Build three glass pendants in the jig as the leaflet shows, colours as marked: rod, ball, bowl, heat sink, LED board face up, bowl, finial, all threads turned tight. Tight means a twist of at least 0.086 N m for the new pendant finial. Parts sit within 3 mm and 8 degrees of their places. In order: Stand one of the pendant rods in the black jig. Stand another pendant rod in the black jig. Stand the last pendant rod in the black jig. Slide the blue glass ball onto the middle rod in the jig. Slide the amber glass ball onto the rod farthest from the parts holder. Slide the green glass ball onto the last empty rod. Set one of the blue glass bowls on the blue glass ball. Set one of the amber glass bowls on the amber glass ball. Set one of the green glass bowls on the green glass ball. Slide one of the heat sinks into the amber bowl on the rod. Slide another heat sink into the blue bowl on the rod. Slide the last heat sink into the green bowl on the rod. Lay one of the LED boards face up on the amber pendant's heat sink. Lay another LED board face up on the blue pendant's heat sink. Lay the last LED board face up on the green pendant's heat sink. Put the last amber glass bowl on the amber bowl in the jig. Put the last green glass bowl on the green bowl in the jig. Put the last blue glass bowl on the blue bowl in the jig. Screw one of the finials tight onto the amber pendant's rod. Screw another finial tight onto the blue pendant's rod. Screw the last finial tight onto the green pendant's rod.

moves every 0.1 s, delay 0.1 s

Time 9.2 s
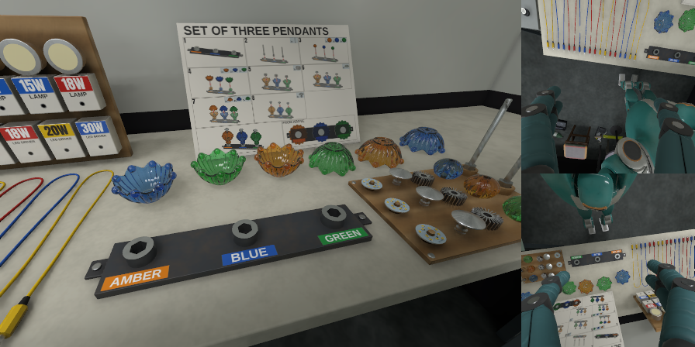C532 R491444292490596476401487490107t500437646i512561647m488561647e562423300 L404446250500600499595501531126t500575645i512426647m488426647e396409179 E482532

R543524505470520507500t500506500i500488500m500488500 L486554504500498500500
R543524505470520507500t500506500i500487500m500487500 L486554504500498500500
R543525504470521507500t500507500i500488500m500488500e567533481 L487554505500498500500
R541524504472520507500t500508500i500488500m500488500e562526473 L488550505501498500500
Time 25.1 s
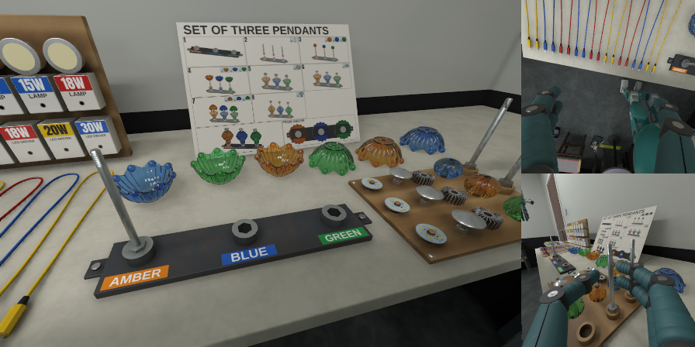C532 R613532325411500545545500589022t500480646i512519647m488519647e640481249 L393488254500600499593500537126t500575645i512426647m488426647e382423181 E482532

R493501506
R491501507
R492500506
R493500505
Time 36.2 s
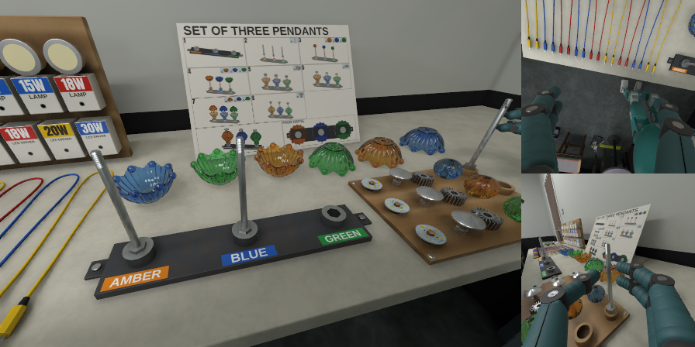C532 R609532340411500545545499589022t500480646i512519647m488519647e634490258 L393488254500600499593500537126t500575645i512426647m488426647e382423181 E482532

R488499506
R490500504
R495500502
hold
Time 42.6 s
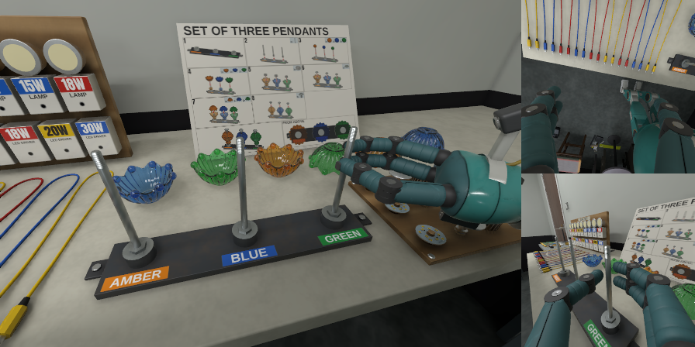C532 R527533309412501548548498588015t500484646i512516647m488516647e636500245 L393488254500600499593500537126t500575645i512426647m488426647e382423181 E482532

hold
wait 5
R509500495t500492500i500508500m500507500
R520499493499500498500t500484500i500516500m500516500
R528498503493503491500t500483500i500517500m500517500
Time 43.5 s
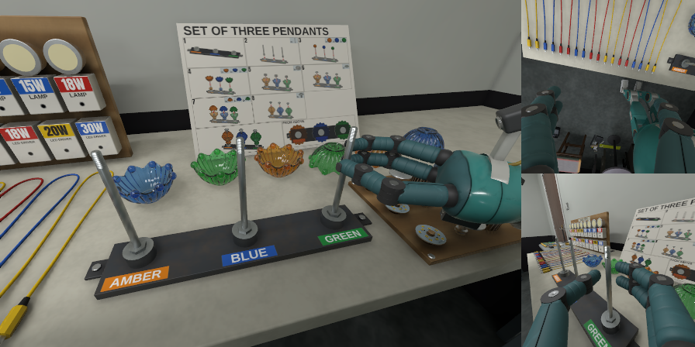C532 R529533308413501548548498587022t500480646i512519647m488519647e637499244 L393488254500600499593500537126t500575645i512426647m488426647e382423181 E482532

R531496516487506483500
R526496522484507480500
R520496523483506479500e504490491
R517495522482506477500e500498501
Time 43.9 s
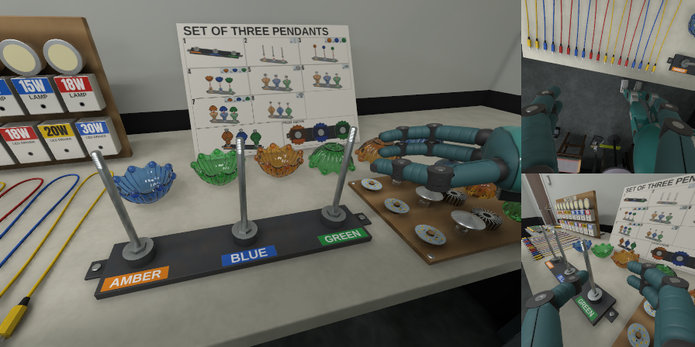C532 R541532313419527552554502584055t500464646i512535647m488535647e642482242 L393488254500600499593500537126t500575645i512426647m488426647e382423181 E482532

R517495520480508473500e497487520
R516496516482507472500e492470536
R515496511486502473500e489459539
R515498508488498474500e487473535
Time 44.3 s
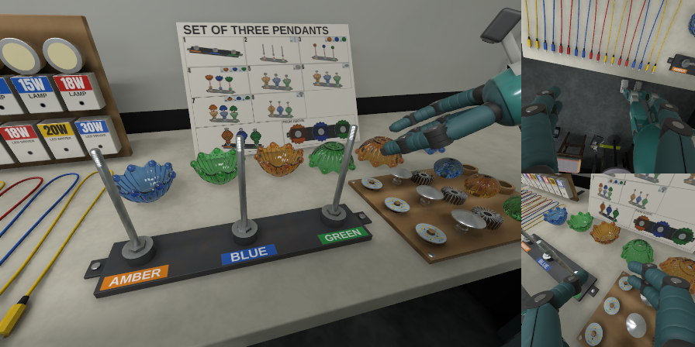C532 R548530321441567546563502578056t500463646i512536647m488536647e640475249 L393488254500600499593500537126t500575645i512426647m488426647e382423181 E482532

R517499502491492473500e486484530
R519499496494484471500e489489524
R523501499497477473500
R523502506500472476500
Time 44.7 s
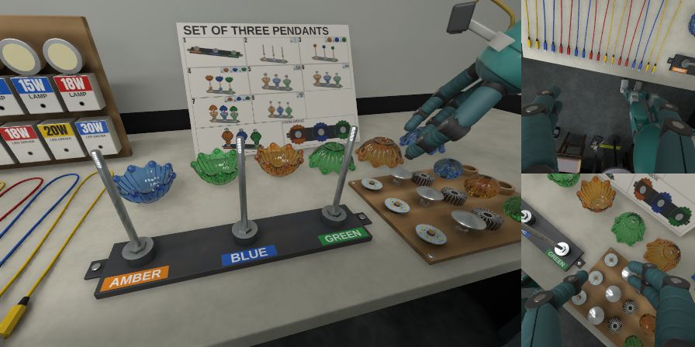C532 R556530322470590531552489585056t500463646i512536647m488536647e635466262 L393488254500600499593500537126t500575645i512426647m488426647e382423181 E482532

R524503511501469479500
R524503514502469480500
R524503516502469480500
R523503516502468480500
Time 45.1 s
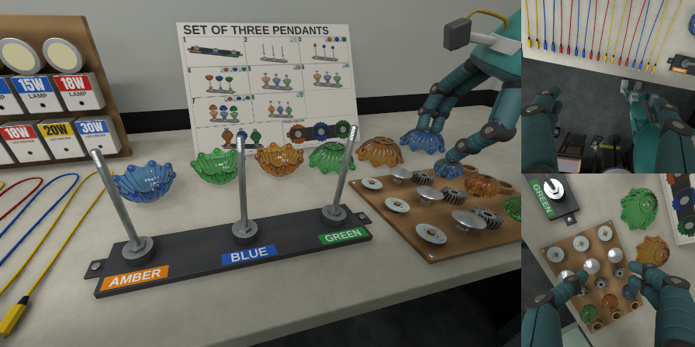C532 R567531326489597523506478597056t500463646i512536647m488536647e633467268 L393488254500600499593500537126t500575645i512426647m488426647e382423181 E482532

R523503516503468480500
R524503515503468481500
R524503515502468481500
R524504515502469480500
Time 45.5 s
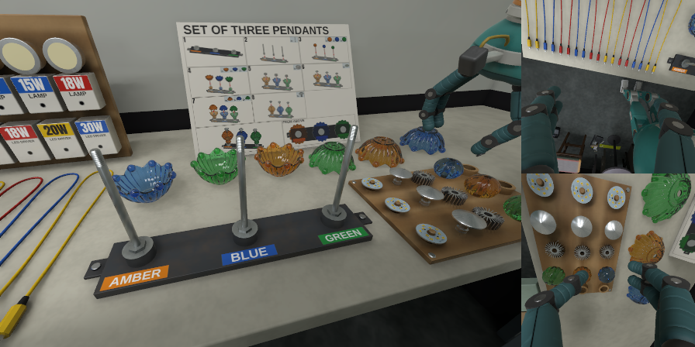C532 R578532332507597525455481587056t500463646i512536647m488536647e631468271 L393488254500600499593500537126t500575645i512426647m488426647e382423181 E482532

R522511514503470481500
R520519512502472483500
R514524508501481489500
R506524504501492495500
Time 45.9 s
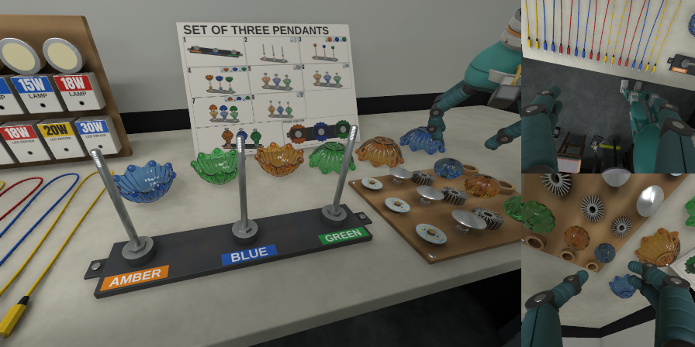C532 R588537339521592534419497558056t500463646i512536647m488536647e631468271 L393488254500600499593500537126t500575645i512426647m488426647e382423181 E482532

R501517500
hold
hold
hold
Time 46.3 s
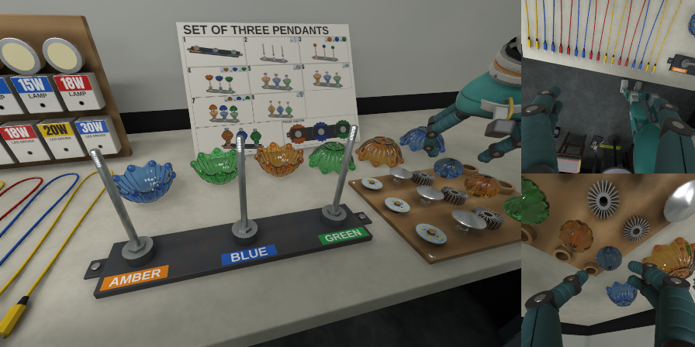C532 R589543340522591536415500552056t500463646i512536647m488536647e631472271 L393488254500600499593500537126t500575645i512426647m488426647e382423181 E482532

R500509501
R501517501
R501521500
R500518500
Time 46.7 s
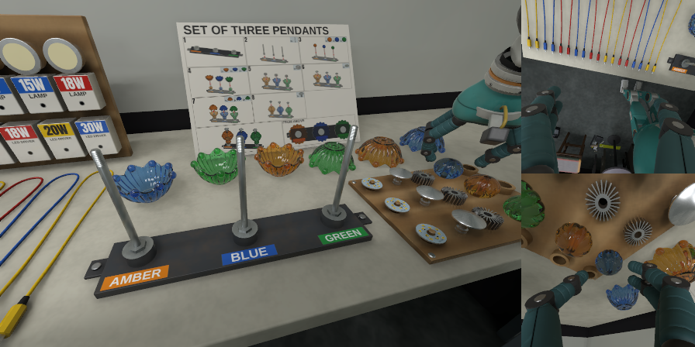C532 R589547340522591536415500552056t500463646i512536647m488536647e631475271 L393488254500600499593500537126t500575645i512426647m488426647e382423181 E482532

R500512499
R500504500
hold
hold
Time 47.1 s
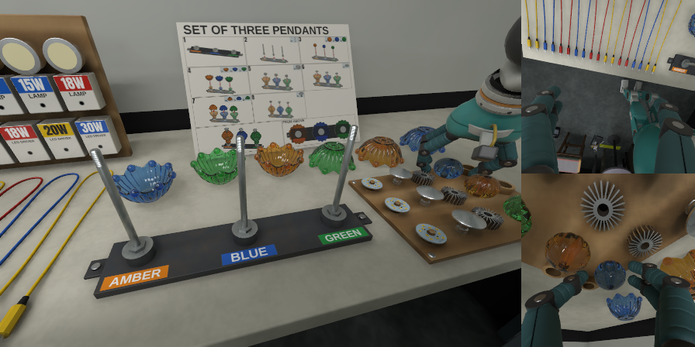C532 R590552340522591536415500552056t500463646i512536647m488536647e630478271 L393488254500600499593500537126t500575645i512426647m488426647e382423181 E482532

Rt500504500i500496500m500495500
Rt500512500i500488500m500487500
R499499500t500512500i500488500
Rt500512500i500487500m500488500
Rt500503499i500498499m500497499
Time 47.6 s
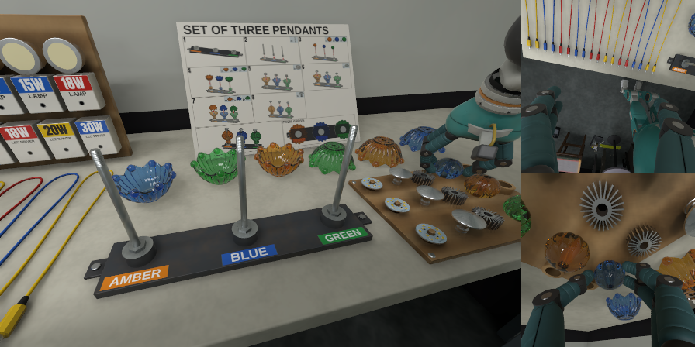C532 R589552340522591536415500552037t500472646i512527647m488526647e630478271 L393488254500600499593500537126t500575645i512426647m488426647e382423181 E482532

Rt500507497i500496498m500495498
Rt500511496i500493497m500492497
hold
Rt500512497i500491498m500491497
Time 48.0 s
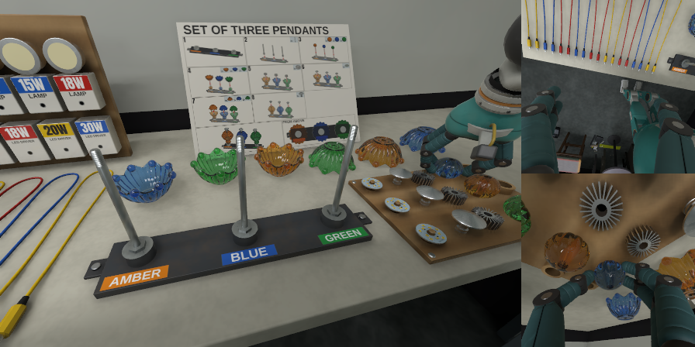C532 R589552340522591536415500552035t500473645i512526646m488526647e630478271 L393488254500600499593500537126t500575645i512426647m488426647e382423181 E482532

hold
hold
Rt500511497m500491498
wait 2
R500498500
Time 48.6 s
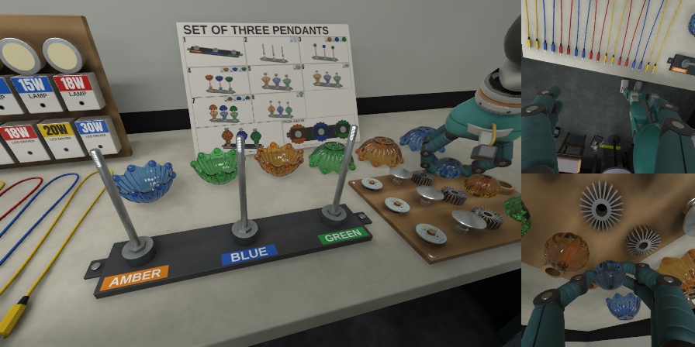C532 R589552340522591536415500552035t500474645i512526646m488526647e630478271 L393488254500600499593500537126t500575645i512426647m488426647e382423181 E482532

R500490500
R499479500
R495465498
R488456495
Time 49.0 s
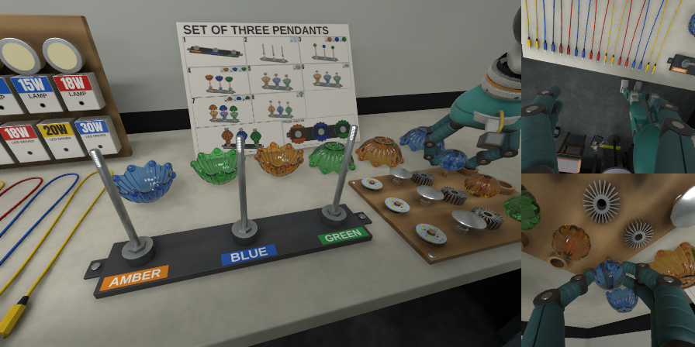C532 R589546340522591536415500552035t500474645i512526646m488526647e630475271 L393488254500600499593500537126t500575645i512426647m488426647e382423181 E482532

R477455491
R467462487
R458473484
R454481482
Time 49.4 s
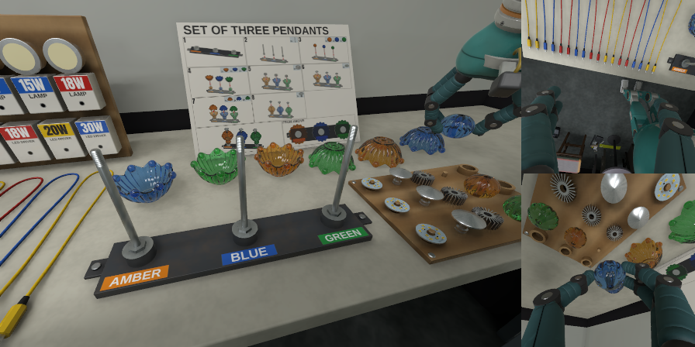C532 R578528335522591536415500552035t500474645i512526646m488526647e629470274 L393488254500600499593500537126t500575645i512426647m488426647e382423181 E482532

R452485481
R451486480e468512533
R451486480e464498534
R451486480e461489534
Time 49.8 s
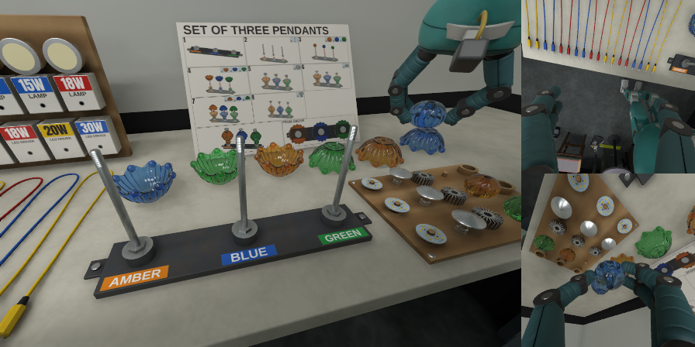C532 R557522327522590536415500552035t500474645i512526646m488526647e618477286 L393488254500600499593500537126t500575645i512426647m488426647e382423181 E482532

R451487480e457485534
R451487481e454481531
R451486481e450477528
R451486481e448472523
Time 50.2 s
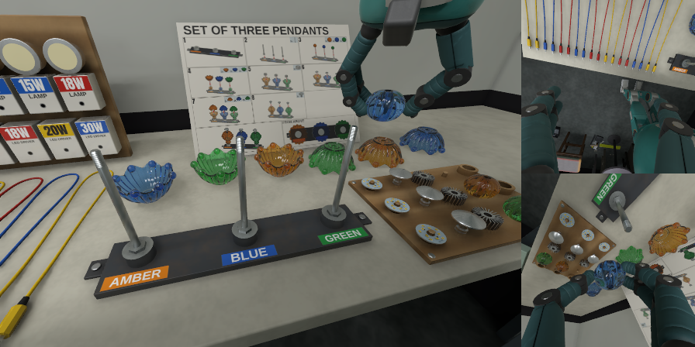C532 R535516318522590536415500552035t500474645i512526646m488526647e599472301 L393488254500600499593500537126t500575645i512426647m488426647e382423181 E482532

R452488480e447469518
R451485480e445464513
R452486480e445463507
R452488480e445462500
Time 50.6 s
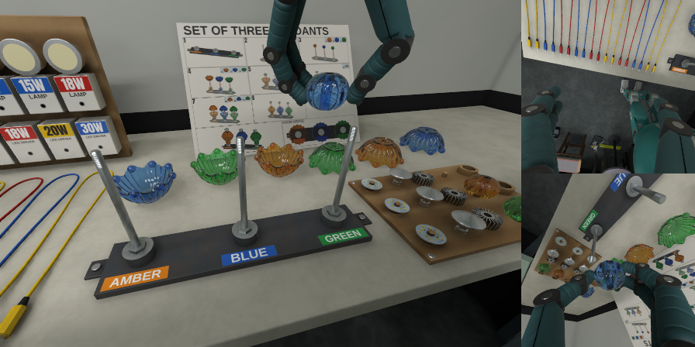C532 R514510310522590536415500552035t500474645i512526646m488526647e576458309 L393488254500600499593500537126t500575645i512426647m488426647e382423181 E482532

R454493482e447463494
R459500484e452474492
R474511489e469494497
R489516495e487506500
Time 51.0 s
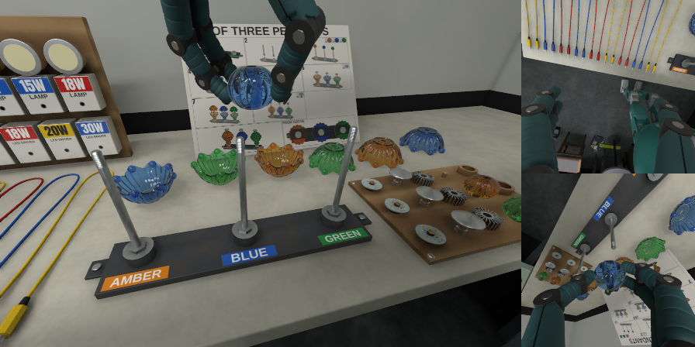C532 R496509302522591536415500553035t500474645i512526646m488526647e553444308 L393488254500600499593500537126t500575645i512426647m488426647e382423181 E482532

R498512499
R500503500
hold
hold
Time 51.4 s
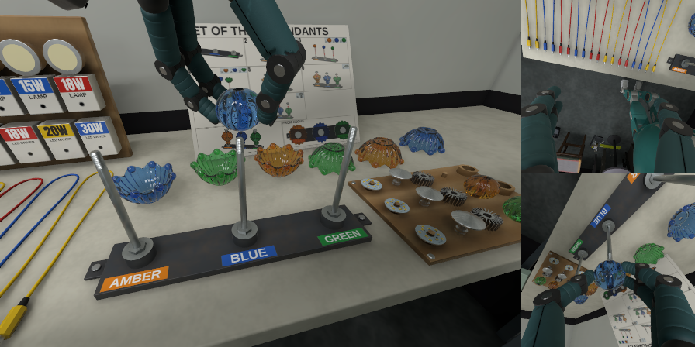C532 R494513302522591536415500552035t500474645i512526646m488526647e549446308 L393488254500600499593500537126t500575645i512426647m488426647e382423181 E482532

R499502500
R498504499
R499505499
R500504499
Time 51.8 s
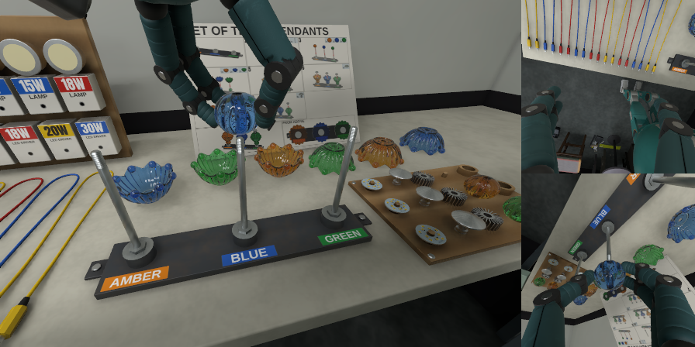C532 R494514301522591536415500552035t500474645i512526646m488526647e549446308 L393488254500600499593500537126t500575645i512426647m488426647e382423181 E482532

R500505499
R500507500
R500515500
R500525500
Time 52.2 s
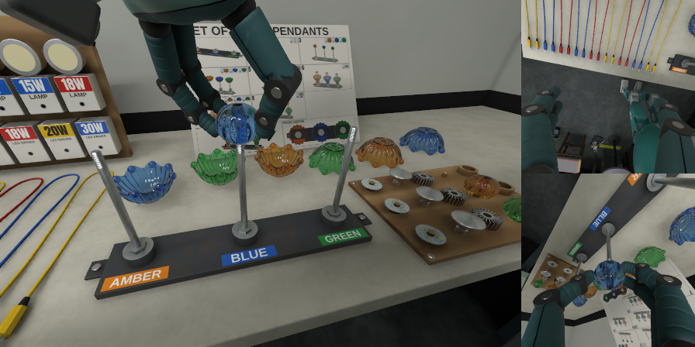C532 R494517301522591536415500552035t500474645i512526646m488526647e548448308 L393488254500600499593500537126t500575645i512426647m488426647e382423181 E482532

R500538499
R500547499
R500548499
R500544500
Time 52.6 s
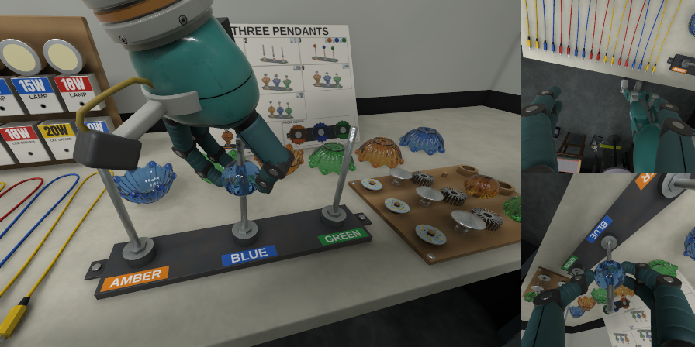C532 R494535301522591536415500552035t500474645i512526646m488526647e546458309 L393488254500600499593500537126t500575645i512426647m488426647e382423181 E482532

R500533500
R500520500e497510500
R500509499
hold
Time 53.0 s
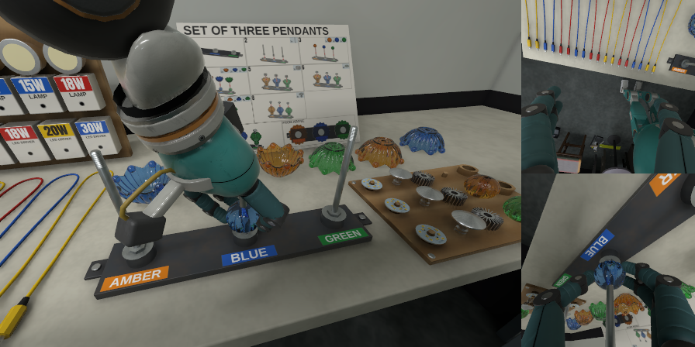C532 R494547301522591536415500552035t500474645i512526646m488526647e544467309 L393488254500600499593500537126t500575645i512426647m488426647e382423181 E482532

hold
hold
Rt500506499i500496499m500495499
Rt500499500i500499500m500499500
Rt500498500i500502500m500502500
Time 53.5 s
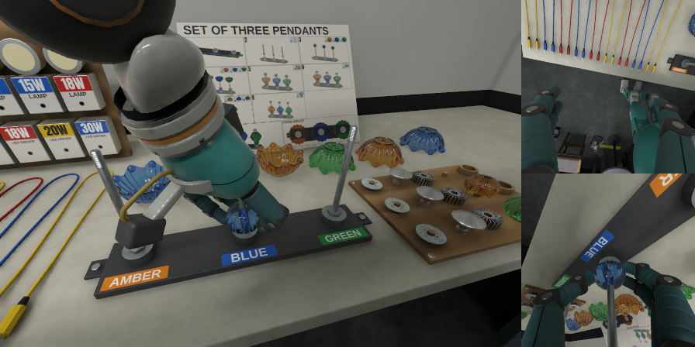C532 R494547301522591536415500552036t500473646i512526647m488526647e544467309 L393488254500600499593500537126t500575645i512426647m488426647e382423181 E482532

Rt500497500i500503500m500503500
Rt500497500i500504500m500504500
Rt500493500i500507500m500508500
hold
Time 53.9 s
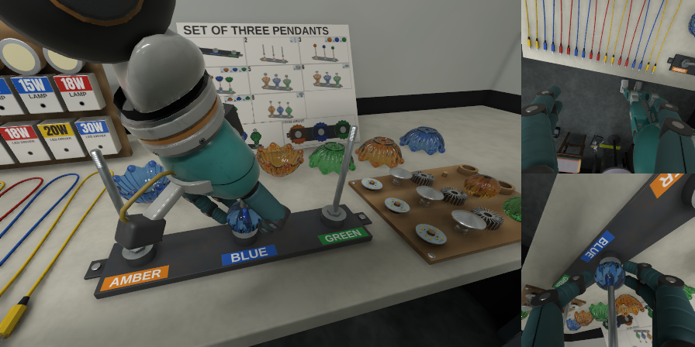C532 R494547301522591536415500552043t500470646i512530647m488530647e544467309 L393488254500600499593500537126t500575645i512426647m488426647e382423181 E482532

hold
Rm500502500
hold
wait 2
R501489501t500499500i500502500m500501500
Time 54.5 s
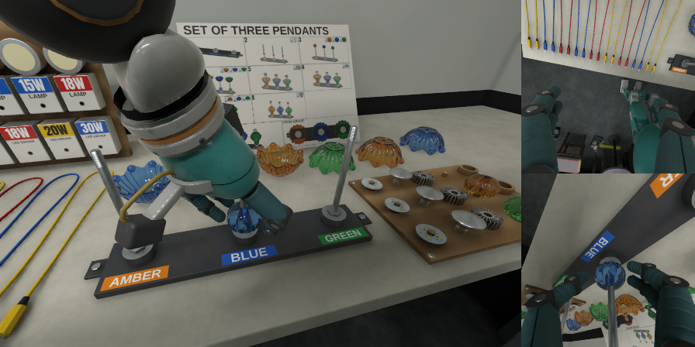C532 R494547301522591536415500552053t500464646i512534647m488535647e544467309 L393488254500600499593500537126t500575645i512426647m488426647e382423181 E482532

R503476501500501500500
R514464504500506500500t500499500
R528460508500512500500t500499500
R544471512500519500500
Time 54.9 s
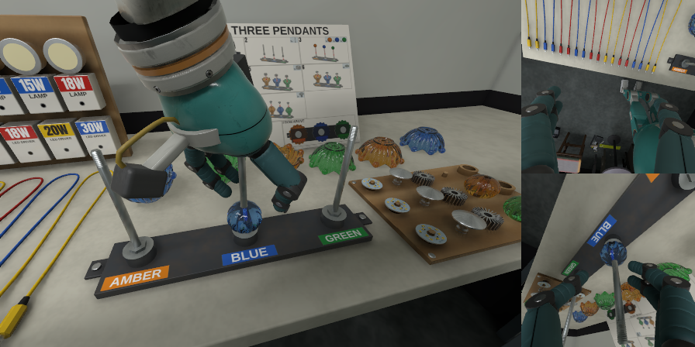C532 R498535302524591535418500557055t500464646i512536647m488536647e548461310 L393488254500600499593500537126t500575645i512426647m488426647e382423181 E482532

R555486515500524499500e550487500
R561498516499526499500e554492497
R562501517500527499500
R562503517500527499500
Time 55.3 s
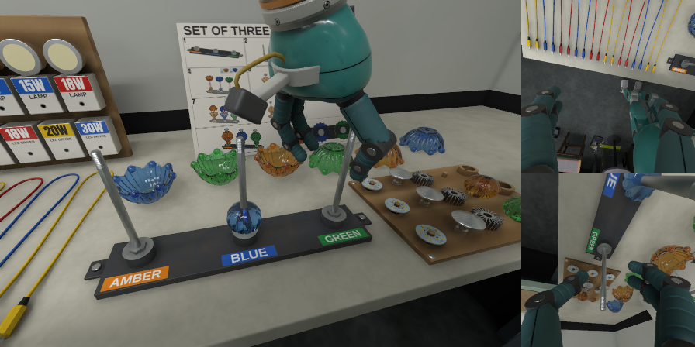C532 R522530308534591524443500582056t500463646i512536647m488536647e569454310 L393488254500600499593500537126t500575645i512426647m488426647e382423180 E482532

R562501517500527500500
R562502517500527500500
R562502517500526499500
R562502517500526499500e544494475
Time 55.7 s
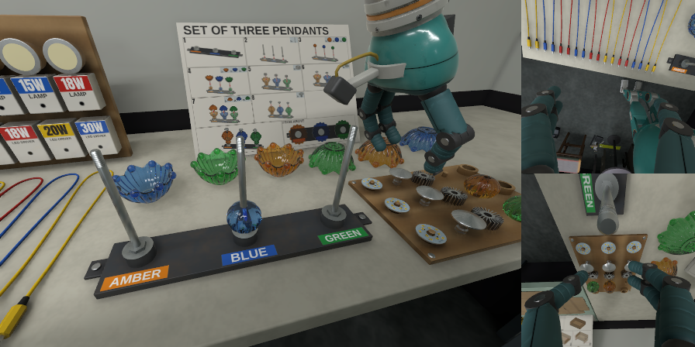C532 R550531315541591508480500598056t500463646i512536647m488536647e593454303 L393488254500600499593500537126t500575645i512426647m488426647e382423181 E482532

R563502517500527499500e539493474
R563502517500527499500e533495475
R561504517500525499500e528498477
R553513515500522500500e519502484
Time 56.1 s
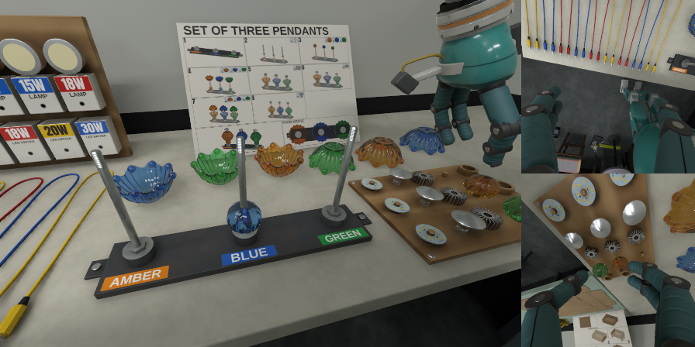C532 R577532322541591491520501598056t500463646i512536647m488536647e610452292 L393488254500600499593500537126t500575645i512426647m488426647e382423181 E482532

R542523511501517500500
R524526506501510499500
R509523503
R501514501
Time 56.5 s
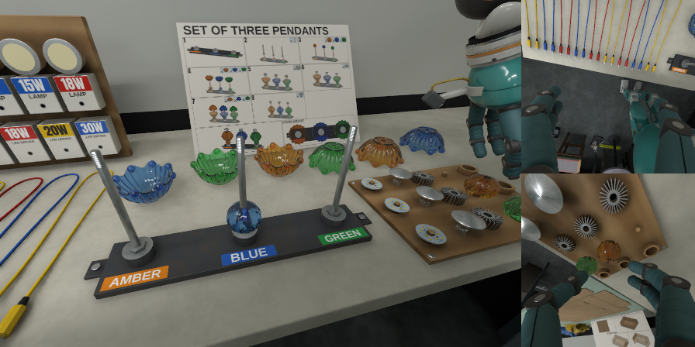C532 R592541326539591482541500591056t500463646i512536647m488536647e616454288 L393488254500600499593500537126t500575645i512426647m488426647e382423181 E482532

hold
R500500499500500500500
hold
R499502500
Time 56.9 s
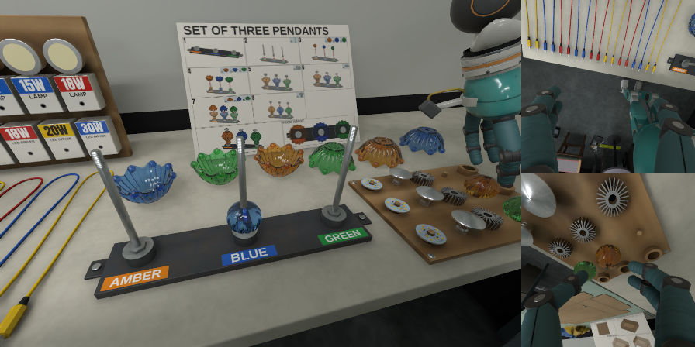C532 R592543326539591483541500591056t500463646i512536647m488536647e615456289 L393488254500600499593500537126t500575645i512426647m488426647e382423181 E482532

R499509500
R499517499
R499520499
R499519500
